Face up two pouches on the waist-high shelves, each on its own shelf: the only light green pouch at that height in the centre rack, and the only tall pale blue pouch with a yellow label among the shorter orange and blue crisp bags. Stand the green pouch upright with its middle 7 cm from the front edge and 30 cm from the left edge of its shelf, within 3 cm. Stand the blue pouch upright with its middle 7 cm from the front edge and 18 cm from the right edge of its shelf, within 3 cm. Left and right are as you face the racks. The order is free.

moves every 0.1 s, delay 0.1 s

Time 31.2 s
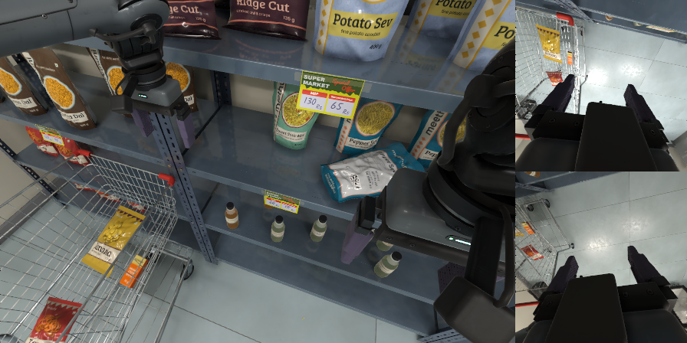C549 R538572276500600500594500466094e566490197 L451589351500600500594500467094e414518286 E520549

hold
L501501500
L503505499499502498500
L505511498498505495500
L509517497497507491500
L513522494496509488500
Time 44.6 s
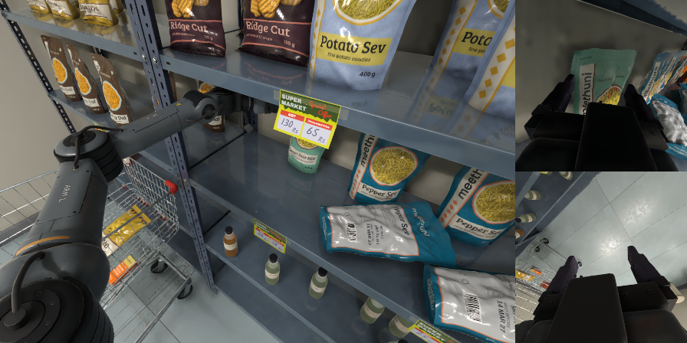C540 R559575235500600500545500411094e525493159 L526579432596508526526500403094e415575349 E563540

hold
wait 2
L499501501
hold
L500500500
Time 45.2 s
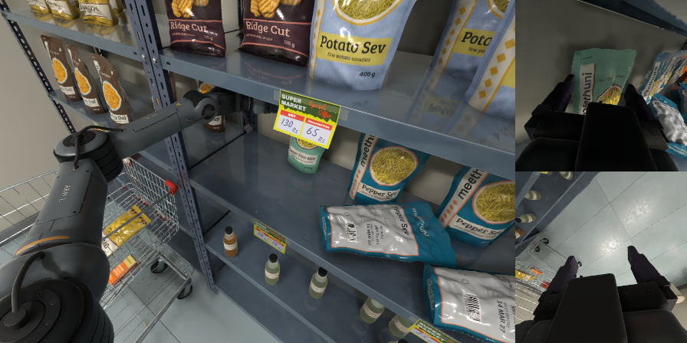C540 R559575235500600500545500411094e525493159 L526579433596508526526500403094e415575349 E563540

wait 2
L497500500 B500501499
L490500499500499500500 B501503495
L483500499500498500500 B502505490
L481500499500497500500 B503507486
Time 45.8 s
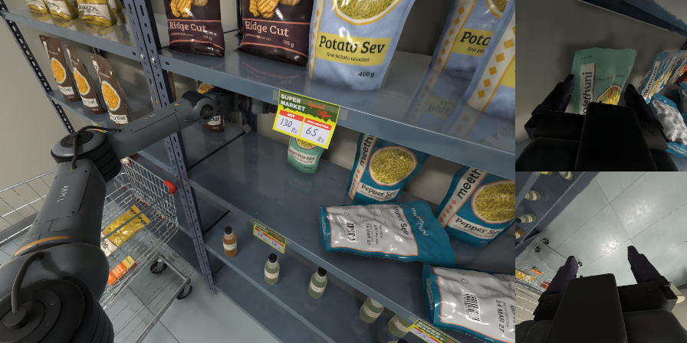C540 R559575235500600500545500411094e525493159 L524579432596508527527500404094e413575349 E563540

L481500499500497500500 B503507485
L485500499500498500500 B502506488
L491500498 B501503493
hold
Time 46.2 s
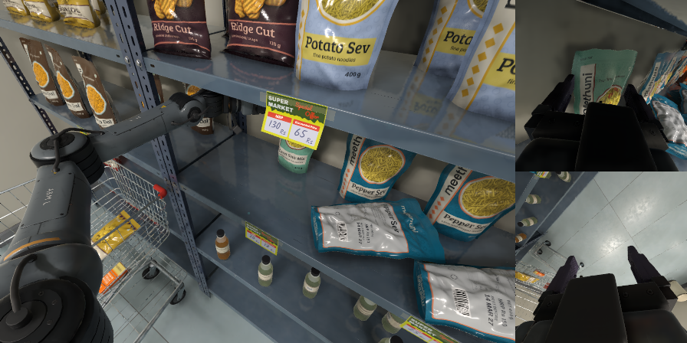C540 R559575235500600500545500411094e525493159 L516579432595508530531500405094e406574345 E563540

hold
hold
L500500501
hold
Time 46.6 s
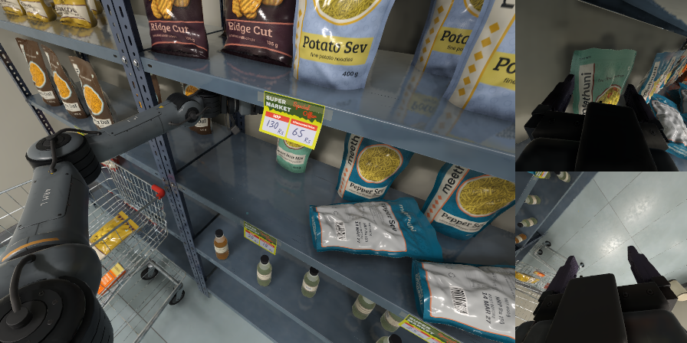C540 R559575235500600500545500411094e525493159 L515579431595508531531500405094e405574345 E563540

hold
hold
L500500510500498500500
L502500519500497500500
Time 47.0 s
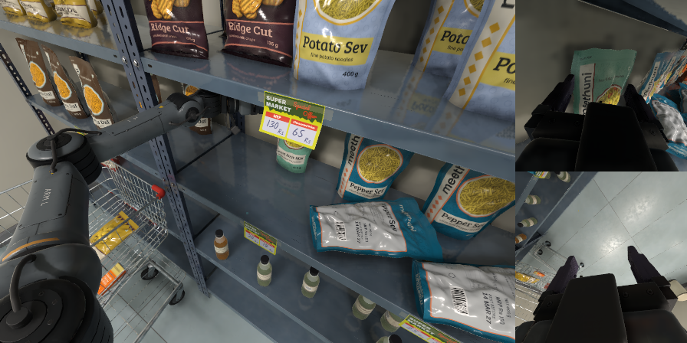C540 R559575235500600500545500411094e525493159 L515579433595508532532500405094e406574346 E563540

L509500519500501500500
L515501515499506501500
L518502510499509501500
L518502505500511501500
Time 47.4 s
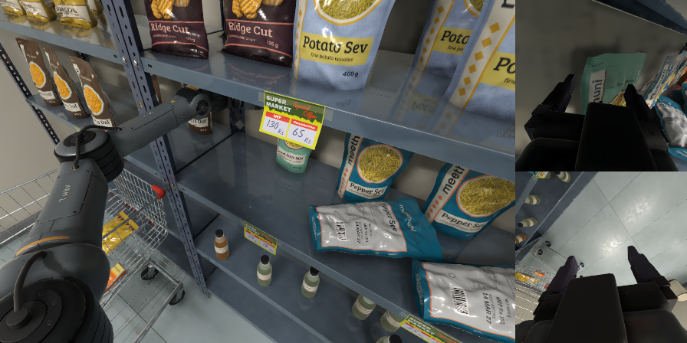C540 R559575235500600500545500411094e525493159 L520580440596509526527499404094e415575349 E563540

L517502500500514501500
L516501496499515501500
L514500496499513500500
L511499497500511500500
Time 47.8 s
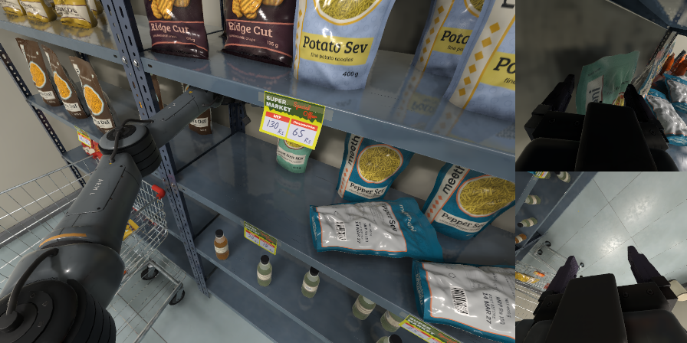C540 R559575235500600500545500411094e525493159 L527580439599510506506499400094e434574354 E563540

L505500498500506500500
L502499499500502500500
hold
hold
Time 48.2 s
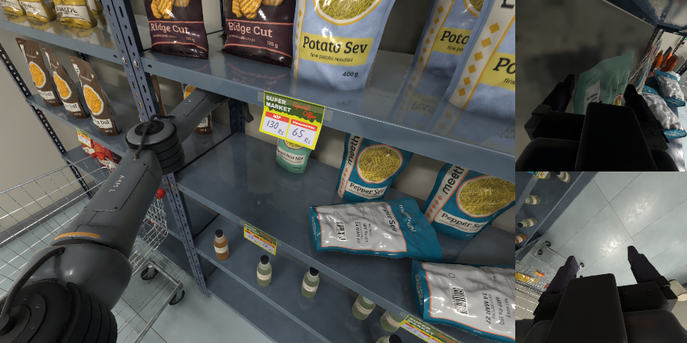C540 R559575235500600500545500411094e525493159 L529580439600510497497499400094e448572355 E563540

hold
hold
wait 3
L501500500500500500492
hold
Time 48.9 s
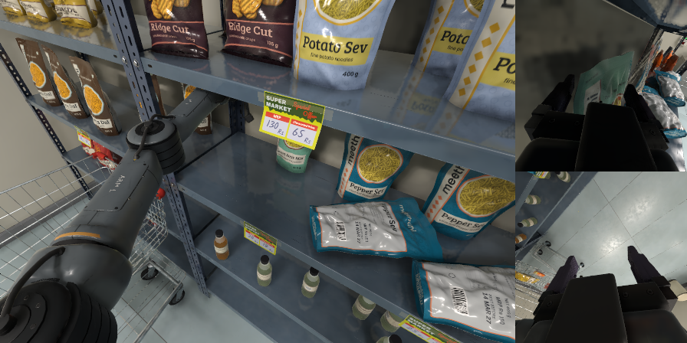C540 R559575235500600500545500411094e525493159 L529580439600510497498499400094e447572355 E563540

hold
hold
L499500500500500500492
hold
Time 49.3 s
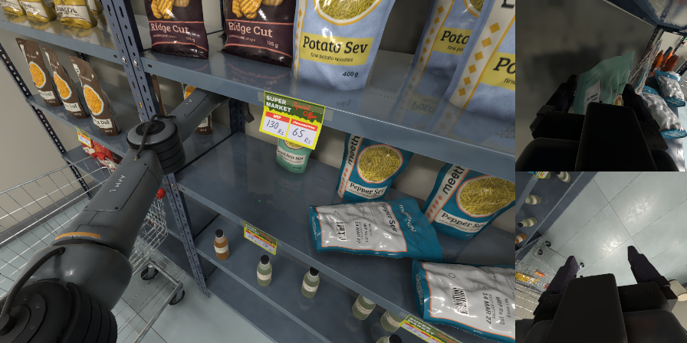C540 R559575235500600500545500411094e525493159 L530580439600510497498499400079e448572355 E563540

L500500500500500500492
hold
L500500500500500500492
L500500500
